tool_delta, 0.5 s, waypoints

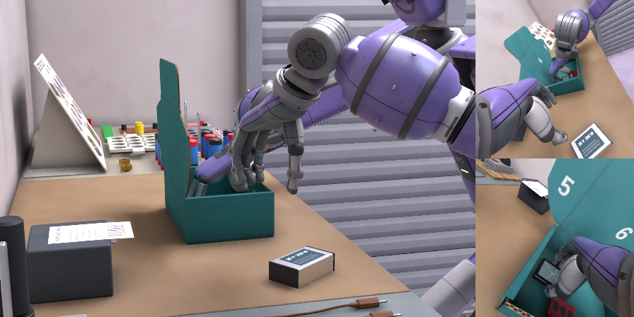R -35 357 1164, 0 100 0, -97 0 -25, 43, tips 15 18 124, 21 76 125, 4 76 125, -13 76 122. L 49 239 975, 0 100 0, 64 0 -77, 60, tips 15 -9 124, 21 -84 125, 4 -84 125, -13 -84 122. Base. Camera 1197, 0 21 98, 100 1 0

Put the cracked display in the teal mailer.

R500500477500500500505t500497500i500503500m500503500r499503500 L516537552500500485510t500505500i500495500m500495500r500494500 B500500500
